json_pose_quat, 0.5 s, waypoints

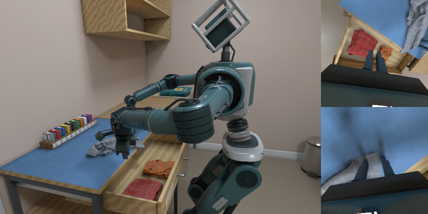R 560 -97 813, 2 2 -100, -68 -73 -3, 37. L 399 306 903, 19 -39 -90, 26 -87 43, 10. Base. Camera 56 956 1303, 27 -92 -27, -96 -28 -2
{"right": {"position": [0.560, -0.097, 0.813], "rotation": [0.013, -0.931, 0.364, -0.006], "gripper": 0.037}, "left": {"position": [0.399, 0.306, 0.903], "rotation": [0.213, 0.963, 0.149, 0.066], "gripper": 0.010}, "base": [0.000, 0.000, 0.000]}

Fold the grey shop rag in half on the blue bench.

{"right": {"position": [0.563, -0.094, 0.809], "rotation": [0.017, -0.931, 0.364, -0.005], "gripper": 0.029}, "left": {"position": [0.400, 0.306, 0.903], "rotation": [0.213, 0.964, 0.149, 0.066]}}
